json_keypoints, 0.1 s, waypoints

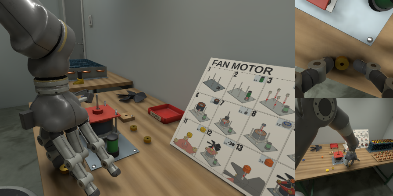R 315 -497 825, 2 -4 -100, 30 -95 4, 33, tips 0 -30 176, 30 122 159, 0 26 178, -30 122 160. Camera 223 -852 1111, 66 67 -33, 73 -69 5
{"arm": {"points": [313.2, -492.6, 945.3, 307.4, -472.2, 824.3, 323.0, -522.5, 826.5], "thumb": [0.0, -29.8, 176.1], "index": [30.3, 122.0, 159.4], "middle": [0.0, 26.2, 177.9], "ring": [-30.3, 121.7, 159.8]}}

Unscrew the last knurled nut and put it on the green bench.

{"arm": {"points": [312.8, -492.8, 961.3, 307.1, -472.6, 840.2, 322.7, -523.0, 842.6], "thumb": [0.0, -30.0, 175.6], "index": [30.3, 125.1, 156.4], "middle": [0.0, 26.8, 177.5], "ring": [-30.3, 124.1, 157.0]}}
